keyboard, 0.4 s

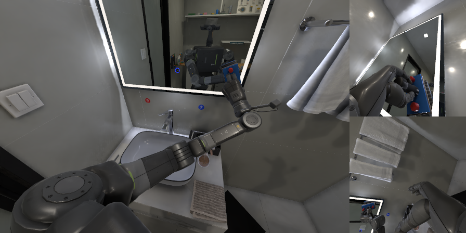R 518 313 19, -50 -9 86, 78 39 50, 96, tips 15 -12 123, 21 106 124, 4 106 125, -13 107 122, -28 104 102. L 281 197 553, 25 -6 97, 63 76 -12, 18, tips 16 -31 124, 23 -63 125, 6 -64 125, -10 -43 56, -22 -41 51. Base. Head 35 36. Camera 1439, -1 60 80, 100 1 0

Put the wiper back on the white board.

L> a79 f38 s21 k8 q6 x15
